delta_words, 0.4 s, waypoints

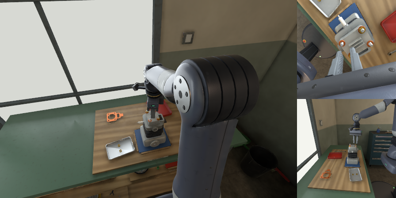R 22 498 467, 0 100 -1, 8 0 100, 19. Base. Camera 758, 0 65 76, 100 0 0

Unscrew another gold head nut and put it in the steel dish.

R right 27 down 24 away 4 cw 14 B500500500
